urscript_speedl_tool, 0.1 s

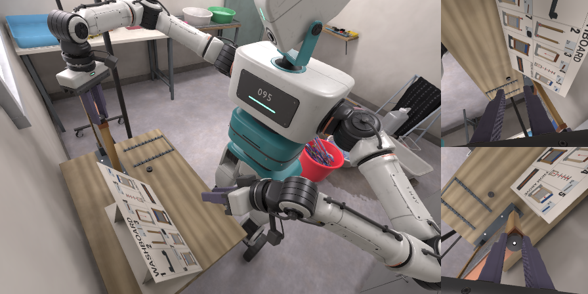R -325 451 531, 0 100 0, -27 0 -96, 25. L 43 504 313, -56 72 42, -77 -26 -57, 32. Base. Camera 832, 9 71 70, 99 -13 0

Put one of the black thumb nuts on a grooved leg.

speedl(in_tool([0.001, 0.007, 0.000, -0.01, 0.01, 2.12]), a=5) # right
rq_move(255) # right
speedl(in_tool([0.000, 0.000, 0.000, 0.00, 0.00, 0.00]), a=5) # left
rq_move(192) # left
set_base([0.000, 0.000, 0.00])
